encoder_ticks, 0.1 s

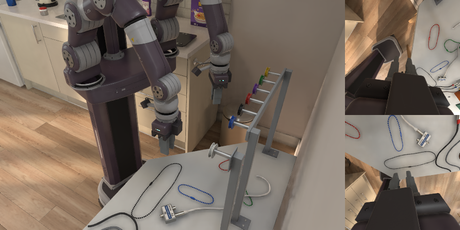R joints -9 24 27 97 -1 32 -8, 442 -133 976, 0 -1 -100, 30 -95 1, 22. L joints -4 16 21 115 0 28 58, 386 167 1002, 0 0 -100, 81 -59 0, 22. Torso joints 769. Base. Camera 916 -533 1567, -60 53 -60, 67 74 -1
1950,2320,2357,3147,2036,2415,1957,22,2003,2232,2291,3353,2047,2365,2707,22,769,0,0,2048

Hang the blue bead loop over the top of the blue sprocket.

1948,2329,2355,3138,2037,2417,1959,22,2003,2232,2291,3352,2047,2365,2706,22,769,0,0,2048
